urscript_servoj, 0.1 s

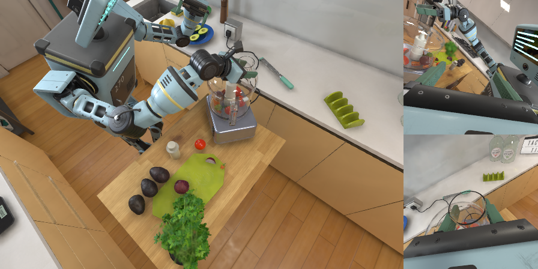R joints 116 20 -68 65 -95 53 4, 714 -41 1277, 63 61 -48, 67 -74 -5, 57. L joints 69 35 3 107 -59 88 0, 421 215 1299, 1 -99 -10, -92 -5 40, 110. Torso joints 464. Base. Camera 713 -628 1773, -17 48 -86, 97 25 -5
servoj([2.0249, 0.3576, -1.1911, 1.1300, -1.6637, 0.9286, 0.0666]) # right
rq_move(123) # right
servoj([1.2033, 0.6103, 0.0570, 1.8756, -1.0245, 1.5288, -0.0010]) # left
rq_move(0) # left
set_torso([0.464])
set_base([0.000, 0.000, 0.0000])

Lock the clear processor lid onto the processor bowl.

servoj([2.0292, 0.3594, -1.2002, 1.1454, -1.6777, 0.9312, 0.0769]) # right
rq_move(146) # right
servoj([1.2023, 0.6105, 0.0578, 1.8763, -1.0241, 1.5289, -0.0008]) # left
set_base([0.000, 0.000, 0.0001])
